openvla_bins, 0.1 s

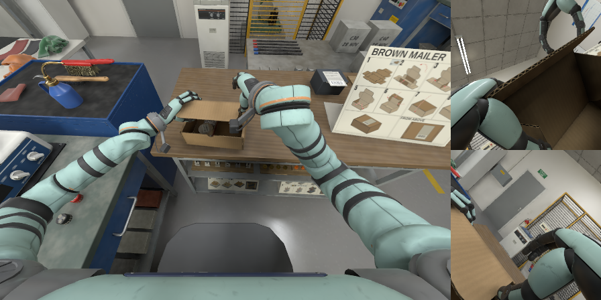R 40 -146 421, -12 6 99, -24 -97 3, 56, tips 18 6 104, 18 74 105, 4 75 105. L -103 -139 509, 65 -17 74, -35 79 50, 60, tips 12 -3 105, 17 -76 105, 3 -75 105. Base. Head 0 50. Camera 1355, 0 -53 -84

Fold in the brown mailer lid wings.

130 126 125 128 128 128 131 129 128 128 128 128 128 128 128 128 128 128 128 128 128 128 185 128 128 128 128 128 128 128 128 128 128 128 128 128 128
